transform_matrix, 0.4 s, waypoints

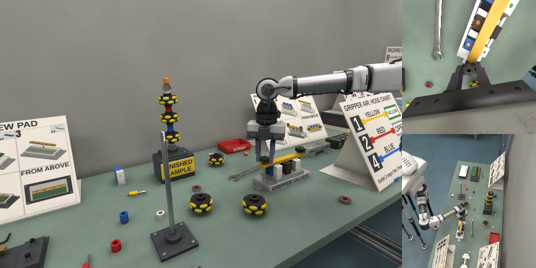R 675 3 955, 1 1 -100, -63 -78 -1, 30. Base. Camera 82 354 1238, 93 -22 -28, -25 -97 -5
matrix: 0.775 -0.631 0.009 0.675 -0.631 -0.775 0.005 0.003 0.003 -0.010 -1.000 0.955; gripper: 0.030
base: 0.000 0.000 0.000

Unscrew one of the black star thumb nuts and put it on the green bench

matrix: 0.958 0.288 0.006 0.676 0.288 -0.958 -0.001 0.003 0.005 0.003 -1.000 0.954; gripper: 0.001
